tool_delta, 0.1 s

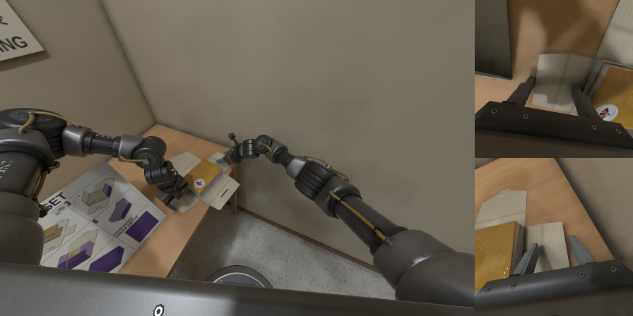R -76 626 550, -65 66 37, 53 4 85, 60. L -246 628 309, 2 100 3, 57 -4 82, 74. Camera 1464, 0 75 66, 100 0 0

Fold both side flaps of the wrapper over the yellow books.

R499496502500500500500 L500504502500500500500
